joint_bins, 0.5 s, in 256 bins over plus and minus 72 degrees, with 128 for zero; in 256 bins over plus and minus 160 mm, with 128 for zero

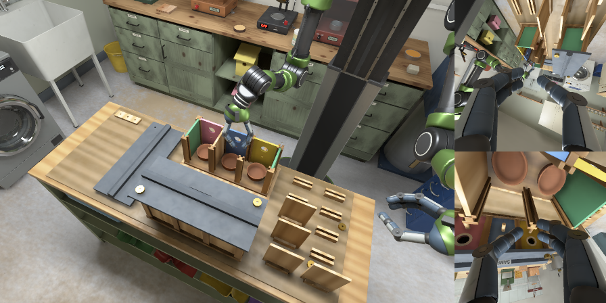R joints 4 -3 123 -14 -81 -120, 524 -228 227, 31 33 -89, -56 82 11, 22, tips 0 -20 145, 12 19 146, -12 19 146. L joints 20 41 82 54 -103 -161, 635 235 423, -30 -76 -58, 95 -18 -25, 21, tips 0 20 146, 12 -18 146, -12 -19 146. Torso joints 792. Base. Camera 1060 54 936, -53 -33 -78, -56 82 4

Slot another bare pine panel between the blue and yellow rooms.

113 135 119 143 133 110 45 128 128 128 128 128 128 128 128 128 128 128 128 128 128 128 43 128 128 128 128 128 128 128 128 128 128 128 128 128
